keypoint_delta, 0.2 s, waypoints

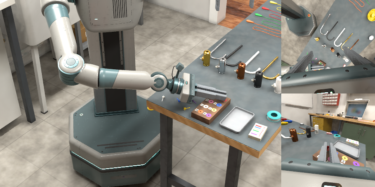R 287 1125 1442, 97 23 -9, -10 5 -99, 11. L 350 873 1705, 0 100 0, 99 0 12, 128. Camera 1171, -2 61 79, 100 3 0

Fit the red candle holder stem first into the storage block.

R500506500501498514498499484 L500500500500500501500500500
